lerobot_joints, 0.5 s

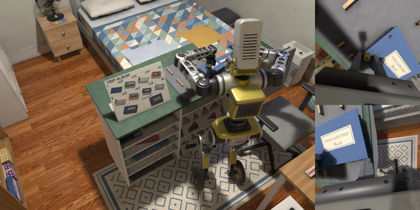R joints 75 41 -85 93 -101 65 24, 518 -131 875, 21 28 -94, 48 -86 -15, 0. L joints 87 18 -97 86 88 -81 -47, 465 38 887, 0 0 -100, 91 -42 1, 33. Torso joints 401. Base. Camera -1004 633 2245, 66 -8 -75, -16 -99 -3
{"right_j1.pos": 75.4, "right_j2.pos": 41.0, "right_j3.pos": -85.4, "right_j4.pos": 92.9, "right_j5.pos": -101.0, "right_j6.pos": 65.1, "right_j7.pos": 24.0, "right_grip.pos": 0, "left_j1.pos": 87.1, "left_j2.pos": 18.1, "left_j3.pos": -97.1, "left_j4.pos": 85.7, "left_j5.pos": 87.7, "left_j6.pos": -81.5, "left_j7.pos": -46.7, "left_grip.pos": 30, "t1.pos": 400.8, "forward.pos": 0.0, "left.pos": 0.0, "turn_left.pos": 0.0}

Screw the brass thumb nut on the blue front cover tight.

{"right_j1.pos": 75.3, "right_j2.pos": 40.9, "right_j3.pos": -85.5, "right_j4.pos": 92.8, "right_j5.pos": -101.1, "right_j6.pos": 64.9, "right_j7.pos": 24.0, "right_grip.pos": 0, "left_j1.pos": 85.7, "left_j2.pos": 18.0, "left_j3.pos": -95.5, "left_j4.pos": 85.3, "left_j5.pos": 86.5, "left_j6.pos": -82.9, "left_j7.pos": 15.1, "left_grip.pos": 30, "t1.pos": 402.4, "forward.pos": 0.0, "left.pos": 0.0, "turn_left.pos": 0.0}
